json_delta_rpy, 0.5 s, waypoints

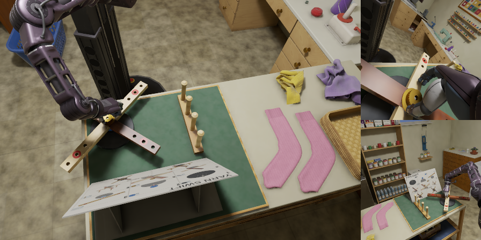R 167 -533 944, 0 0 -100, 46 89 0, 54, tips 14 3 104, 20 70 105, 5 69 105, -8 33 56, -18 33 50. Base. Camera 471 -931 1678, -6 51 -86, 98 19 4

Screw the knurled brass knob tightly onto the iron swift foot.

{"arm": {"position": {"x": -5.9, "y": 21.2, "z": 0.9}, "rotation": {"roll": 0.2, "pitch": 0.0, "yaw": -0.1}, "grip": 0.43, "thumb": {"thumb_x": 0.4, "thumb_y": 19.7, "thumb_z": -0.7}, "index": {"index_x": 0.0, "index_y": -0.1, "index_z": 0.0}, "middle": {"middle_x": 0.0, "middle_y": 0.1, "middle_z": 0.0}, "ring": {"ring_x": 0.0, "ring_y": 0.1, "ring_z": 0.2}, "little": {"little_x": 0.3, "little_y": 0.0, "little_z": 0.0}}, "base": {"forward": -0.1, "left": 0.2, "turn_left": 0.0}}
